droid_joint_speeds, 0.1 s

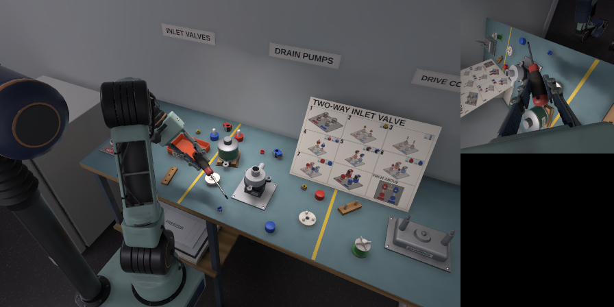R joints -22 16 19 111 -40 85 19, 393 75 151, 9 -68 -73, -58 56 -60, 32. Torso joints 297. Base. Camera -224 -368 868, 65 35 -68, 45 -89 -2

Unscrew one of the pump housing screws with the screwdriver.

[0.05, -0.10, -0.33, -0.31, 0.03, 0.16, 1.40, 1.00, 0.000, 0.000, 0.000, 0.00]
